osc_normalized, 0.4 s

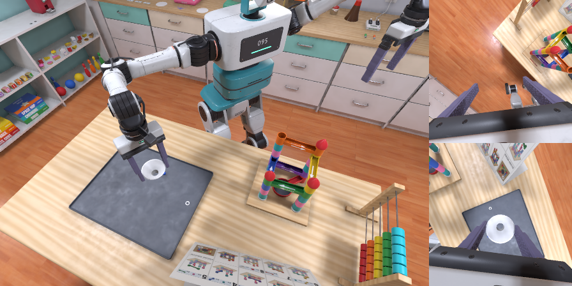R 362 -576 282, 12 0 -99, 10 -100 1, 76. L 496 245 439, 0 0 -100, 0 -100 0, 128. Base. Camera 796 -585 899, -54 30 -78, 50 87 -2

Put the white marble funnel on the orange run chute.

[0.222, 0.552, 0.095, 0.010, -0.004, 0.280, -0.04, 0.000, 0.000, 0.000, 0.000, 0.000, 0.000, -1.00, 0.000, 0.000, 0.000]
